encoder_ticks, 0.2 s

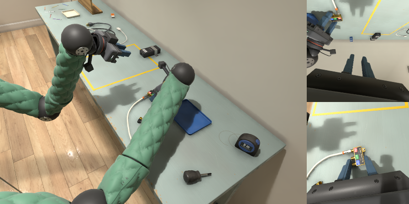R joints 61 12 -48 70 -100 96 -67, 901 64 19, -22 50 -84, 92 40 0, 37. L joints 39 4 -25 121 -24 -111 13, 794 136 220, 78 36 -51, -25 93 27, 23. Torso joints 562. Camera 602 -549 631, 31 66 -69, 92 -39 4
2737,2185,1503,2843,913,3143,1284,37,2496,2097,1763,3422,1770,790,2198,23,562

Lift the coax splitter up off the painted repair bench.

2741,2185,1505,2845,918,3146,1287,0,2496,2097,1762,3422,1770,790,2198,23,563
